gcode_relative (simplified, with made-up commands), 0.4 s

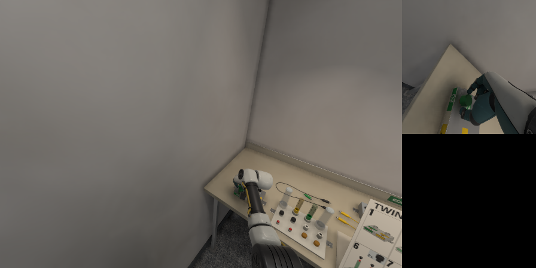R 674 -129 53, 22 -17 -96, 70 72 4, 21, tips 15 22 124, 15 72 125, 6 43 74, -10 41 66, -22 39 59. Base. Camera 84 10 719, 86 12 -49, 14 -99 0

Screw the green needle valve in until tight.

G91 G1 X1.5 Y0.3 Z0.6 A6.4 B7.2 C-11.7 S21.4
